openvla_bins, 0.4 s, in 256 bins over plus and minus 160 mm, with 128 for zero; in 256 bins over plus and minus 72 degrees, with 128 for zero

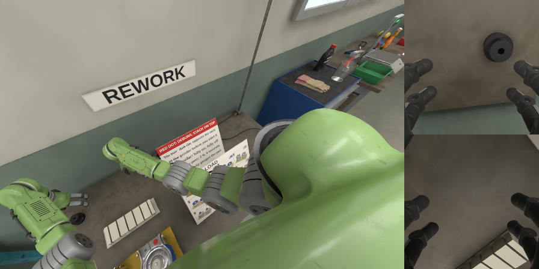R -357 211 777, 0 60 80, 98 15 -11, 93, tips 18 -56 147, 18 53 147, -18 52 147, -18 -50 147. L -614 351 669, 0 61 79, -91 33 -25, 92, tips 19 56 147, 18 -52 147, -18 -51 147, -18 52 147. Base. Camera 862, 0 -60 -80

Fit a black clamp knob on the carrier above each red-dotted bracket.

160 87 184 127 154 163 133 128 137 128 128 117 128 128 116 128 128 140 128 108 156 135 129 120 119 129 128 119 128 128 139 128 128 139 128 128 117 128 128 128 128
